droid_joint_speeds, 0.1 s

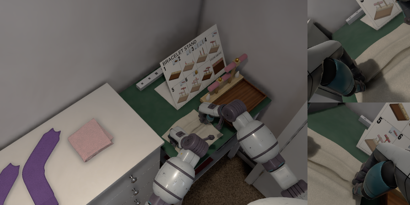R joints 35 23 -20 94 34 -67 -8, 731 -177 22, 3 1 -100, 88 47 3, 0, tips 21 46 155, 30 64 155, 6 64 155. L joints 36 13 -46 104 -10 -93 64, 637 -2 22, 4 2 -100, -94 -34 -4, 0, tips 22 -47 155, 30 -66 156, 6 -65 155. Torso joints 540. Base. Camera 52 279 1364, 53 -14 -83, -26 -97 0

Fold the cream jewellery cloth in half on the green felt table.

[0.00, 0.00, 0.00, 0.00, 0.00, 0.00, 0.00, 1.00, 0.009, 0.051, -0.021, -0.008, -0.038, -0.017, 0.000, 0.000, 0.000, 0.00, 0.00, 0.00, 0.00, 0.00, 0.00, 0.00, 1.00, 0.002, -0.078, -0.028, -0.007, 0.047, -0.019, -0.001, 0.030, -0.017, 0.000, 0.000, 0.000, 0.00]
